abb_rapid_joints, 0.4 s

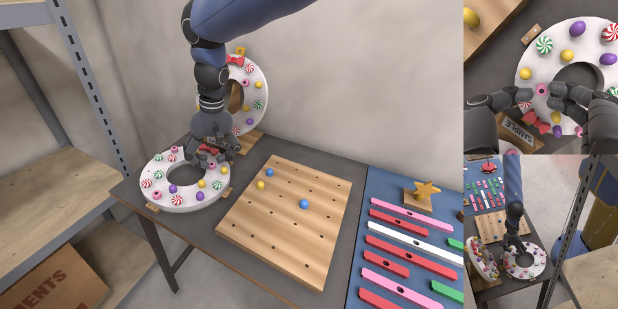R joints 96 5 -116 84 -62 10 39, 782 130 841, -2 5 -100, -64 76 5, 22, tips 0 -23 157, 15 21 159, -15 21 159. Torso joints 727. Base. Camera 366 -138 1263, 70 34 -62, 43 -90 -1
MoveAbsJ [95.9,5.0,-116.3,83.6,-62.4,10.1,39.3], vmax, fine, tool0;
g_MoveTo 22.1;
Set_thumb [0.0,-23.3,157.3];
Set_index [15.2,21.2,159.2];
Set_middle [-15.2,21.3,159.0];
Set_torso [727.1];
Set_base [0.0,0.0,0.0];

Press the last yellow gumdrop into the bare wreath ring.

MoveAbsJ [97.7,7.7,-115.6,86.9,-63.8,10.1,39.5], vmax, fine, tool0;
g_MoveTo 23.1;
Set_thumb [0.0,-23.6,157.7];
Set_index [15.2,21.7,159.2];
Set_middle [-15.2,21.7,159.0];
Set_base [-0.1,0.0,0.0];
